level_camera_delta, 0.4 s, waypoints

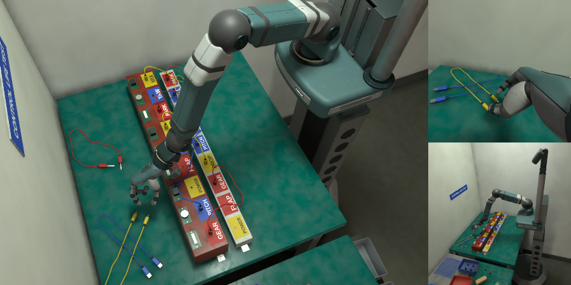R -208 1131 532, 2 89 -46, -100 0 -4, 16, tips 15 25 124, 16 69 125, 6 43 74. Base. Camera 1226, 0 83 55, 100 0 0

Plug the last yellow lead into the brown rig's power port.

R499545501500500500499t500500500i500500500m500500500 B500500500
